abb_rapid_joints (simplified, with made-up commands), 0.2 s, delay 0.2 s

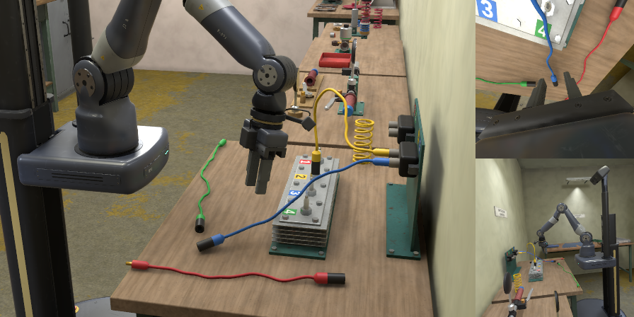R joints 22 40 86 -12 58 -51, 461 -202 138, -14 -13 -98, 58 -81 3, 37. Torso joints 492. Base. Camera 673 -1360 659, -20 91 -37, 98 21 0
MoveAbsJ [21.9,40.4,86.4,-11.7,58.2,-50.6], v10, fine, tool0;
g_MoveTo 37.5;
Set_torso [492.0];
Set_base [0.0,0.0,0.0];

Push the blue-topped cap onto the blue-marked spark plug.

MoveAbsJ [21.2,45.3,94.8,-28.2,50.8,-48.9], v400, fine, tool0;
Set_base [0.2,0.0,0.0];
